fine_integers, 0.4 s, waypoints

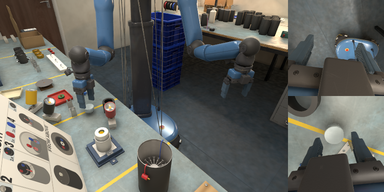R 456 -323 68, 7 -2 -100, 91 -40 8, 65. L 523 365 94, 0 0 -100, 0 -100 0, 94. Base. Camera 1173 -142 560, -82 10 -56, 13 99 -1
45556,-32326,6835,25777,16887,774,6539,52293,36467,9432,31412,1,3,9400,0,0,0

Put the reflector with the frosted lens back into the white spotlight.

45452,-32228,2732,26230,17196,-2,6539,52365,36456,9376,31416,0,-5,9400,-10,-1,0
